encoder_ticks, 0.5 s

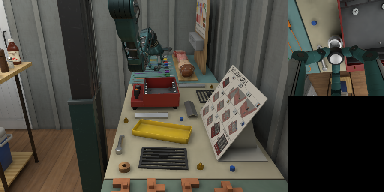R joints -77 25 97 -19 -83 -157, 233 466 156, 4 4 -100, -65 -76 -6, 28, tips 0 -22 151, 19 11 151, -19 11 151. Torso joints 792. Base. Camera 171 -1103 627, -2 92 -39, 100 0 -3
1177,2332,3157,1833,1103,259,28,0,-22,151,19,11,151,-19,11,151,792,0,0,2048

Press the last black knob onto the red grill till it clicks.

1015,2217,3296,1798,1057,313,13,0,2,139,-9,-5,132,8,-5,134,792,0,0,2048
